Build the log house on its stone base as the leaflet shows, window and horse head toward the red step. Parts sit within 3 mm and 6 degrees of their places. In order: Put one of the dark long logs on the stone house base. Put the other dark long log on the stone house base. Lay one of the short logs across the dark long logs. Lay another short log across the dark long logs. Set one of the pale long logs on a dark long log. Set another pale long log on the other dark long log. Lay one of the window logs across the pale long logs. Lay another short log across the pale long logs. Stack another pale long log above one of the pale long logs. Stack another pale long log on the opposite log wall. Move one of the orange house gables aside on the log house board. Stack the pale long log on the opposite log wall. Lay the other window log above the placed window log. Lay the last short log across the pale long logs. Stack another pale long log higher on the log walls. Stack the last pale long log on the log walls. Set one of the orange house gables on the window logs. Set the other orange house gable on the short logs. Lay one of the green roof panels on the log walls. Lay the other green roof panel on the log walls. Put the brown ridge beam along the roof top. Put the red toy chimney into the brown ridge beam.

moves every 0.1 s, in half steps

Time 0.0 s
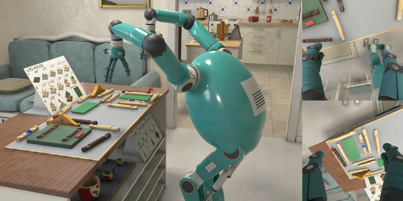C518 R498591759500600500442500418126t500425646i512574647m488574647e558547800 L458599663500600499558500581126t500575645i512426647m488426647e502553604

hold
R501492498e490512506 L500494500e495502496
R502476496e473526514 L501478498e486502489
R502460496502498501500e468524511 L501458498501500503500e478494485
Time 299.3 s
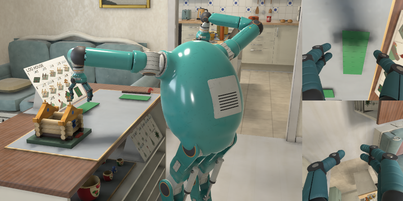C518 R580596814494595530410482539034t500474645i512525647m488525647e652554772 L399645720500600500406500534094t500556645i512445647m488445646e417572649

L520538565
L513534546
L505526527
L504516511
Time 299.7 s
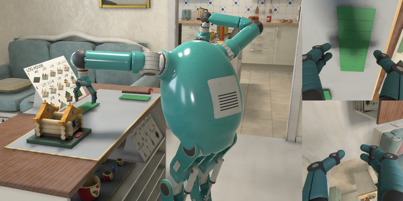C518 R580596814494595531410482539034t500474645i512525647m488525647e653554772 L402652731500600499406500535094t500556645i512445647m488445646e417578660

hold
L500500500
hold
L500502500
L497514501
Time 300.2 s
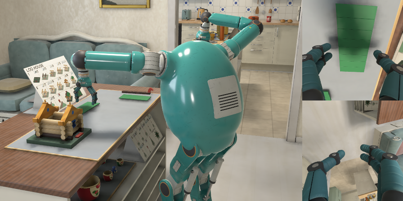C518 R580596814494595530410482539034t500474645i512525647m488525647e653554772 L402653731500600500406500535094t500556645i512445647m488445646e417578660

L495526502
L494532504500502500500
L496532503
L500526500
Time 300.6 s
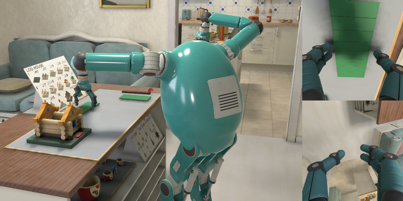C518 R580596814494595530410482539034t500474645i512525647m488525647e653554772 L401659732500600499407500536094t500556645i512445647m488445646e417581662

L500516500
hold
hold
hold
Lt500491500i500505500m500506500
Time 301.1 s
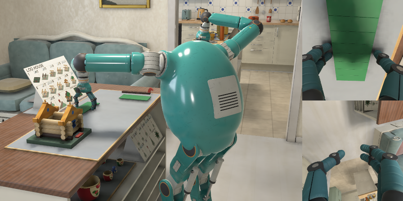C518 R580596814494595531410482539034t500474645i512525647m488525647e653554772 L401661732500600500407500536094t500556645i512445647m488445646e417582662

hold
Lt500493500
Lt500499500i500505500m500506500
Lt500505500m500501500
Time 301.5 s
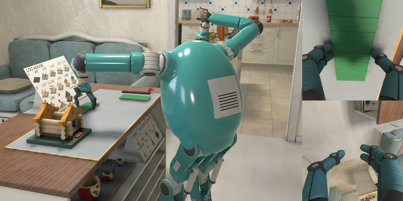C518 R580596814494595530410482539034t500474645i512525647m488525647e653554772 L401661732500600499407500536083t500550645i512449647m488450646e417582662

Lt500502500i500501500m500502500
Lt500495500i500502500m500504500
Lt500490500i500506500m500508500
Lt500487500i500510500m500511500
Li500511500m500511500
Lm500511500
Lt500488500
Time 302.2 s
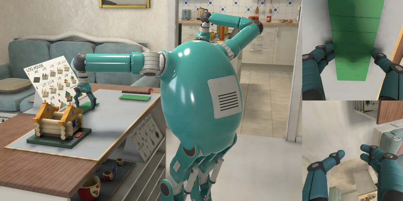C518 R580596814494595530410482539034t500474645i512525647m488525647e653554772 L401661732500600500407500536080t500550646i512453647m488453646e417582662

hold
L501490498i500509500
L500472491498502499500
L499456479496510500500
L497446461493518501500
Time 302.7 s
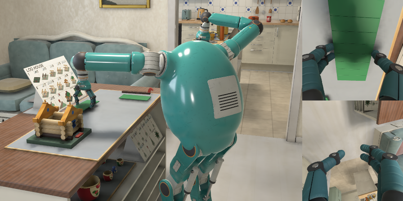C518 R580596814494595530410482539034t500474645i512525647m488525647e653554772 L401656729500600498408501538080t500550646i512453647m488453647e417580660

L497446443490526502500
L494448430488532503500
L493454428486534502500
L493458428487532500500
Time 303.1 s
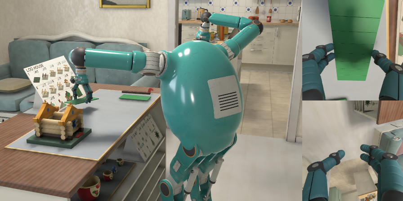C518 R580595814494595530410482539034t500474645i512525647m488525647e653554772 L400645715497599490419503558080t500550646i512453647m488453647e417572650

L495462429485532499500
L495462427485532499500
L494464426484532497500
L493468428484532497500
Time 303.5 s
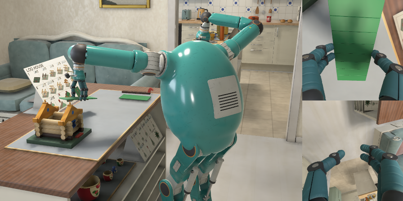C518 R580596814494595530410482539034t500474645i512525647m488525647e653554772 L399637699494598480435511575080t500550646i512453647m488453647e420567639

L493470428484532497500
L495470429485532495500
L495470427485532495500
L494470426483532494500
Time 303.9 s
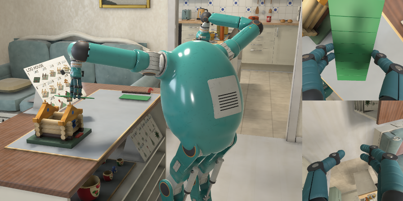C518 R580596814494595530410482539034t500474645i512525647m488525647e653554772 L397630683491595471455522587080t500551646i512453647m488453647e424562629

L494472426483530494500
L493474428484530492500
L493474428484530492500
L495474429482530491500
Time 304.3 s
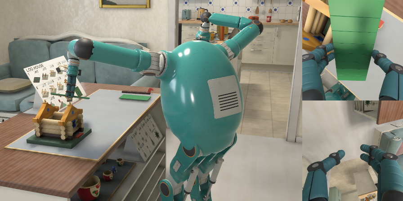C518 R580596814494595530410482539034t500474645i512525647m488525647e653554772 L396624667489592462478535591080t500551646i512453647m488453647e429558620

L495474427482530491500
L494476426483530490500
L493478428483528490500e527494462
L493478428481528489500e528494465
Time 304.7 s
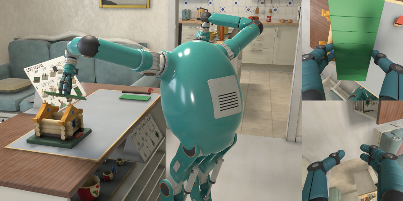C518 R580596814494595530410482539034t500474645i512525647m488525647e653554772 L395618651486587453501547588080t500551646i512453647m488453647e435555612

L495480433483528490500
L496484438483524490500
L498488454488518492500
L498494468492512494500
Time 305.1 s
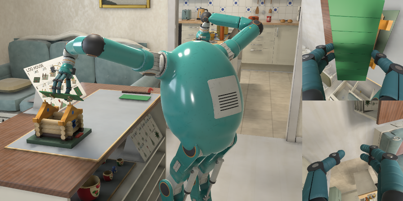C518 R580595814494595531410482539034t500474645i512525647m488525647e653554772 L394615638484583447520556581080t500551646i512453647m488453647e441553606

L498498481494506495500
L497500492496502498500
hold
hold
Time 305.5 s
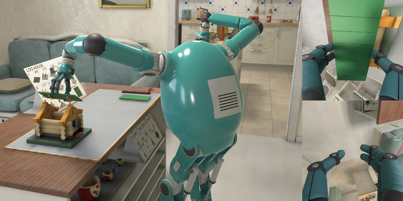C518 R580596814494595530410482539034t500474645i512525647m488525647e652554772 L393614635484582445524558578080t500551646i512453647m488453647e442552605

hold
L504514515
L507528528501500498500
L505538527
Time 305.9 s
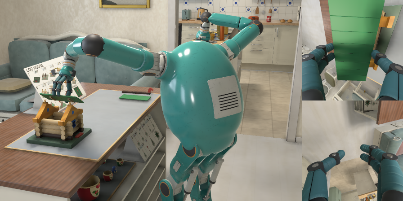C518 R580596814494595530410482539034t500474645i512525647m488525647e653554772 L394618639485582445524557578080t500551646i512453647m488453647e440553607

L503540517
L503534508
L501526503
L500522500
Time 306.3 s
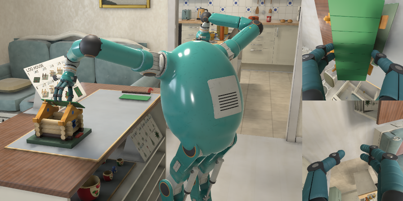C518 R580596814494595530410482539034t500474645i512525647m488525647e652554772 L394625640485582445524557578080t500551646i512453647m488453647e437554610

L500518496
L500514496
L499510497
L498506499
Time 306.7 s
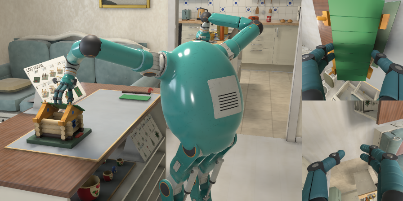C518 R580596814494595531410482539034t500474645i512525647m488525647e652554772 L394628639485582445524557578080t500551646i512453647m488453647e437554610

hold
L500500500
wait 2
Lt500492500i500505500m500506500
Lt500499500i500501500m500501500
Lt500501500i500499500m500499500
Lt500503500i500497500m500497500
Lt500503500i500496500m500496500
Lt500506500i500494500m500493500
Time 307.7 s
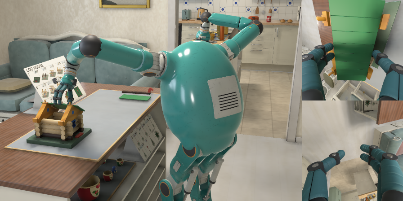C518 R580596814494595530410482539034t500474645i512525647m488525647e652554772 L394628639485582445524557578087t500554646i512450647m488450647e437554610

Lt500504500
Lt500502500m500496500
Li500498500
Lt500499500
L501498503
L501490507
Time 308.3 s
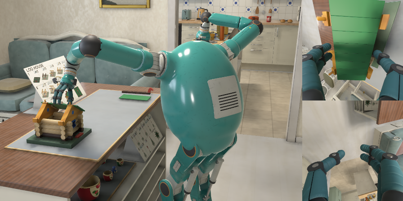C518 R580596814494595530410482539034t500474645i512525647m488525647e652554772 L394628640485582445524557578094t500556646i512445647m488445647e437554610

L505480513
L509466522
L518460537503500499500
L531466559508500497500
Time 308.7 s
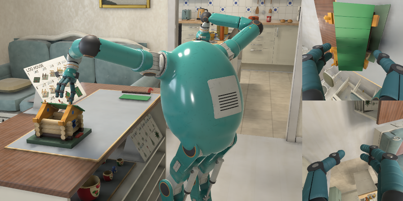C518 R580595814494595531410482539034t500474645i512525647m488525647e652554772 L397621646485583446524556580094t500556646i512445647m488445647e436555611

L545480577511500496500
L551492587511500496500
L552502590511500496500
L551508591511500496500
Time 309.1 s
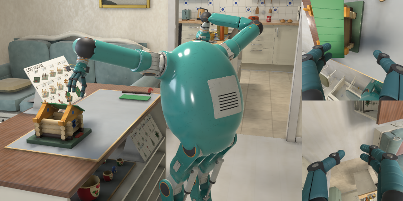C518 R580596814494595530410482539034t500474645i512525647m488525647e652554772 L408620665486587454526548584094t500556646i512445647m488445647e430557618

L551512591511500496500
L552514590511500496500e468516562
L550514589511500496500e471512568
L551514591512500494500
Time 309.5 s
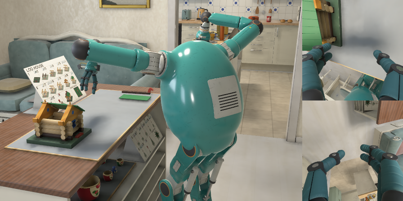C518 R580595814494595531410482539034t500474645i512525647m488525647e653554772 L419623686488591460527541587094t500556646i512445647m488445647e423561632

L552518590512500494500
L552520590512500497500
L550520589512500497500
L550520589512500494500
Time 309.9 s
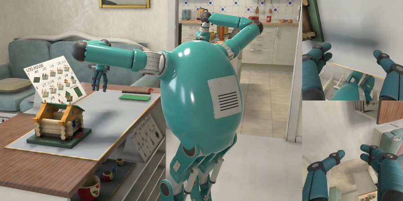C518 R580596814494595530410482539034t500474645i512525647m488525647e652554772 L430627705491594468528533590094t500556646i512445647m488445647e418566649

L550520589512500494500e496514578
L550522589512500497500
L551522587512500497500
L552524590512500497500
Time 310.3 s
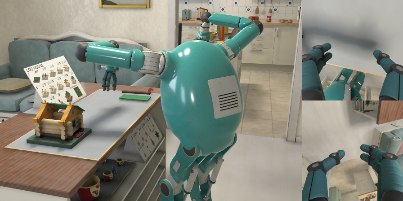C518 R580596814494595531410482539034t500474645i512525647m488525647e653554772 L442632725494597476529525593094t500556646i512445647m488445647e418570667

L550524589512500497500
L550526589512500497500
L550526589511500496500
L550526589511500496500
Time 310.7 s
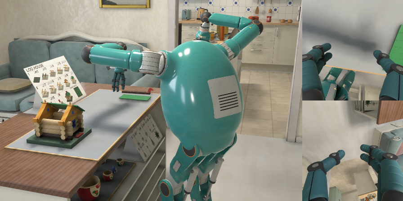C518 R580596814494595531410482539034t500474645i512525647m488525647e653554772 L453638745496599484529517594094t500556646i512445647m488445647e422576685

L550528586512500497500
L550530586512500497500
L550532586512500497500e539518567
L550532586512500497500
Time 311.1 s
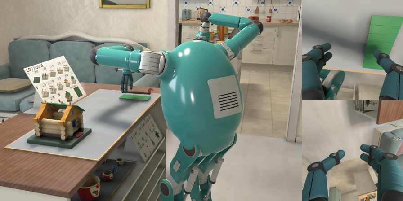C518 R580596814495595530410482539034t500474645i512525647m488525647e652554772 L463644764498600492529508595094t500556646i512445647m488445647e430581700

L548532581512500497500
L541532571511500496500
L531530555508500497500
L520526536507500499500
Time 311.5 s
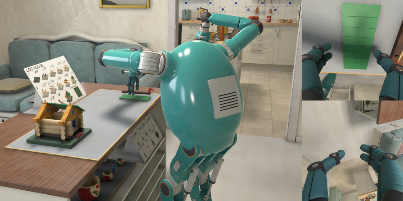C518 R580596814494595531410482539034t500474645i512525647m488525647e653554772 L472651778500600498529502596094t500556646i512445647m488445647e439586711

L512518521
L506510510
hold
hold
hold
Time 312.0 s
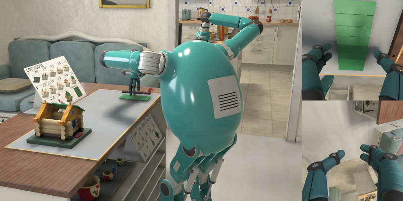C518 R580596814494595531410482539034t500474645i512525647m488525647e653554772 L473653780500600500529500596094t500556646i512445647m488445647e441587713

hold
L495514502
L490528502500502500500
L493536501
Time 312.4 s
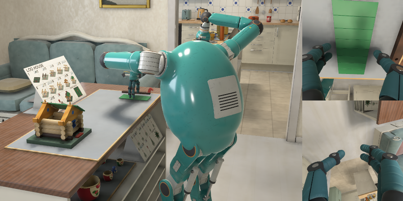C518 R580596814494595530410482539034t500474645i512525647m488525647e653554772 L471657780500600500530500595094t500556646i512445647m488445647e441589713

L496532500
L500524500
L500516500
hold
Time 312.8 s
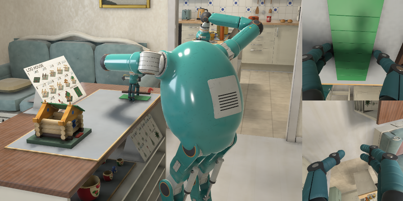C518 R580596814494595530410482539034t500474645i512525647m488525647e653554772 L471662780500600500530500595094t500556646i512445647m488445647e441592713

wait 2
Lt500495500i500504500m500505500
hold
Lm500505500
Lt500498500i500504500m500505500
Lt500498500i500504500m500505500
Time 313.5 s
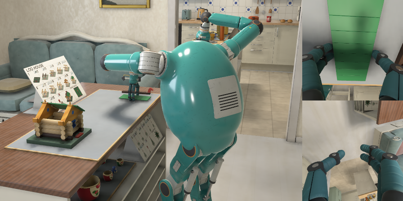C518 R580596814494595530410482539034t500474645i512525647m488525647e653554772 L471662780500600500530500595085t500552646i512449647m488451647e441592713

Li500504500m500505500
Lt500502500i500505500m500499500
Li500505500m500499500
Li500500499
Lt500494500i500502500m500504500
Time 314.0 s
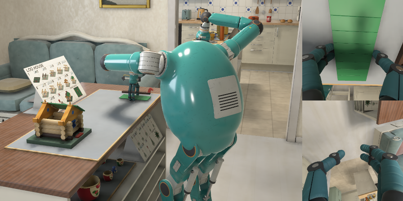C518 R580596814494595530410482539034t500474645i512525647m488525647e653554772 L471662780500600500530500595085t500554646i512453647m488451647e441592713

Lt500489500i500505500m500508500
Lt500485500i500509500m500511500
Li500510500
Li500510500m500511500
hold
Lm500510500
hold
L500494500
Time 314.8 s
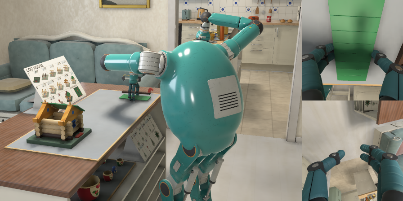C518 R580596814494595530410482539034t500474645i512525647m488525647e653554772 L471662780500600500530500595080t500551646i512453647m488453647e441592713

L500482500
L500464500
L500446500
L500426500
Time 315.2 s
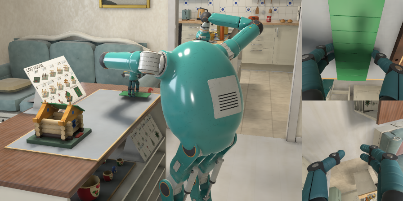C518 R580596814494595530410482539034t500474645i512525647m488525647e653554772 L471654780500600500530500595080t500551646i512453647m488453647e440588713

L500410500499500502500
L500404500
L501412498
L501426498
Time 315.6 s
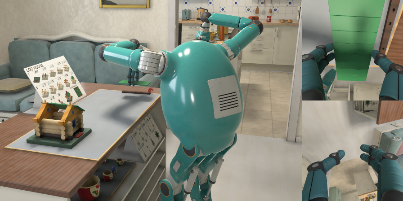C518 R580595814494595531410482539034t500474645i512525647m488525647e653554772 L471635780499600500530500595080t500551646i512453647m488453647e440578713

L500446500
L499466502
L500484500
L500496500
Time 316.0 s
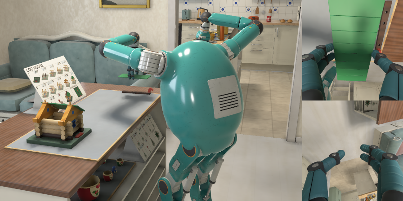C518 R580596814494595530410482539034t500474645i512525647m488525647e653554772 L471627780499600500530500595080t500551646i512453647m488453647e440574713

hold
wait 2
B500500501
B498503509
B495509525
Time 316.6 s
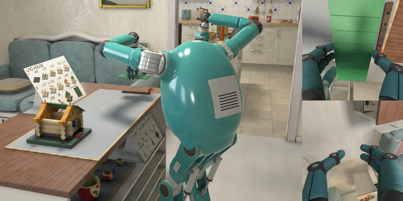C518 R577596814494595530409482537034t500474645i512525647m488525647e651554772 L469627778499600499528501596080t500551646i512453647m488454647e440574711

B490515542
B487520555
B485523563
B485523565
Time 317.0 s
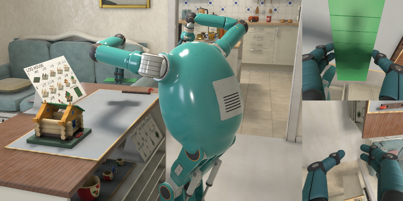C518 R550595805489595529404482521034t500474645i512525647m488525647e632554777 L449627752499600500511501599080t500551646i512453647m488454647e432574684

B485521561
B488518550
B492513537
B496507520
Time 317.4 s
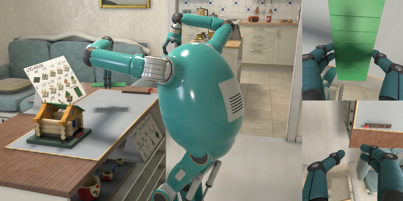C518 R529595795485595527402482508034t500474645i512525647m488525647e612554779 L436627728500600500498500600080t500551646i512453647m488453647e429574656

B498503510
B499507517
B497514534
B495521551
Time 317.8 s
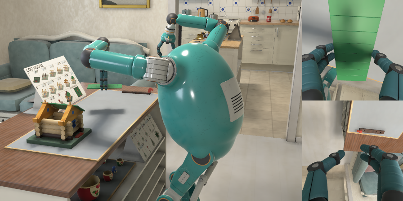C518 R517596790483595526402482500034t500474645i512525647m488525647e603554779 L430627717499600499490501600080t500551646i512453647m488454647e428574646

B494525560
B493527565
B493526563
B494523556
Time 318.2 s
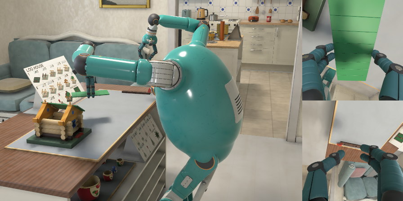C518 R488596770479595522403482482034t500474645i512525647m488525647e575554776 L417627681500600499472500596080t500551646i512453647m488454647e429574612

B496518544
B498512529
hold
hold
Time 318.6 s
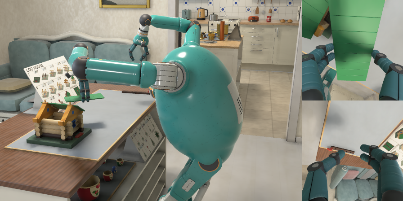C518 R479595761477595521405482475034t500474645i512525647m488525647e561554773 L414627667500600500465500594080t500551646i512453647m488454647e431574595

hold
hold
hold
hold
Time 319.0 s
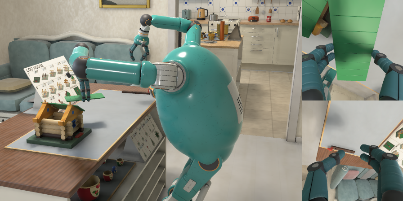C518 R479595762477595521405482475034t500474645i512525647m488525647e562554773 L414627668500600499465501594080t500551646i512453647m488454647e431574596

hold
L500496500
L498482495503502499500
L493464488505504498500
